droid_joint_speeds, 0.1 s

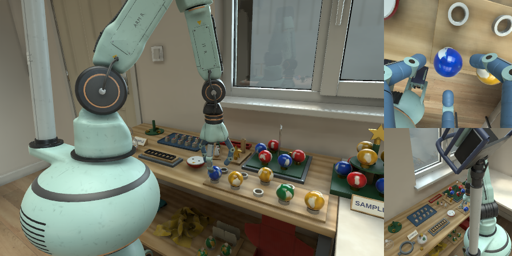R joints 36 24 139 26 11 47, 230 -189 82, 0 0 -100, -31 -95 0, 67, tips 0 -42 147, 36 21 146, -36 21 147. Torso joints 267. Base. Camera -394 -516 450, 79 52 -32, 54 -84 -4

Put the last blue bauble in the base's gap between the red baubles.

[-0.04, 0.23, 0.00, 0.89, -0.20, -0.85, 0.60, 0.000, 0.000, 0.000, 0.000, 0.000, 0.000, 0.000, 0.000, 0.000, 0.000, 0.000, 0.000, 0.00]
